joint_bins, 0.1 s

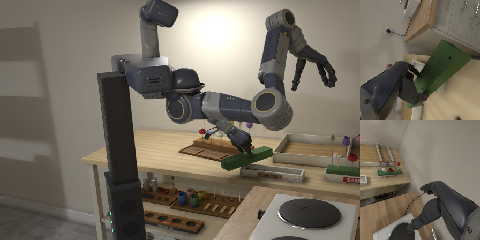R joints 55 96 -41 94 73 -110 34, 486 -293 495, 1 1 -100, 100 -8 1, 96, tips 15 -12 123, 21 106 124, 4 106 125, -13 107 122, -28 104 102. L joints 61 87 -130 93 -18 9 53, 504 227 90, 50 5 -87, -19 98 -5, 32, tips 15 -17 124, 15 -82 125, 6 -45 62, -10 -42 56, -22 -42 51. Torso joints 706. Base. Camera -286 -1393 743, 27 93 -25, 95 -30 -7

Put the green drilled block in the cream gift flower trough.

128 128 128 128 128 128 128 255 128 128 128 128 128 128 128 128 128 128 128 128 128 128 128 115 124 135 107 125 158 119 43 128 128 128 128 128 128 128 128 128 128 128 128 128 128 128 128 128 128 128
